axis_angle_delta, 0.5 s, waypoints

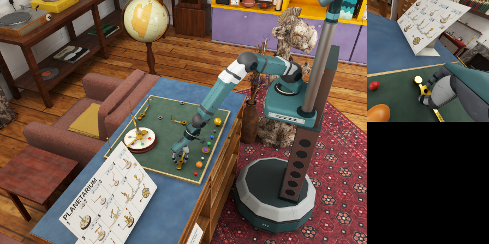R 465 558 32, -12 16 -98, 80 60 0, 11, tips 15 29 124, 15 66 125, 7 43 70. Base. Camera -15 1523 1241, 32 -68 -66, -92 -39 -4

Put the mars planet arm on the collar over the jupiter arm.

position: -0.1 0.1 0.0; rotation: -0.39 -0.45 0.81 32.5; gripper: 0.0; thumb: 0.1 1.9 -0.6; index: 0.3 -1.8 -0.6; middle: 0.0 0.0 -0.5
base: 0.0 0.0 0.0
